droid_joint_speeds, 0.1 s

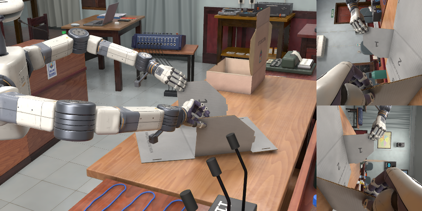R joints 96 44 -110 84 9 9 29, 732 -138 160, 83 17 -53, -1 96 28, 0, tips 15 40 124, 22 52 125, 4 53 124, -12 58 121, -27 52 109. L joints 101 51 -117 77 7 24 29, 738 245 164, 83 -15 -54, 2 97 -23, 0, tips 14 -42 123, 20 -53 125, 4 -55 124, -12 -57 120, -28 -53 109. Torso joints 592. Camera 400 -1350 695, 14 93 -35, 99 -15 -1

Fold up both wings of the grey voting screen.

[-0.99, 0.21, 1.15, 0.47, -0.50, -0.57, -0.73, 1.00, 0.000, 0.014, -0.009, 0.000, 0.000, 0.000, 0.000, -0.015, -0.005, 0.000, 0.000, 0.000, 0.000, -0.010, 0.000, -0.91, 0.34, 1.10, 0.48, 0.12, -0.41, -1.13, 1.00, 0.000, 0.000, 0.000, 0.000, 0.000, 0.000, 0.003, 0.011, -0.001, 0.000, 0.000, 0.000, 0.000, 0.000, 0.000, -0.001]
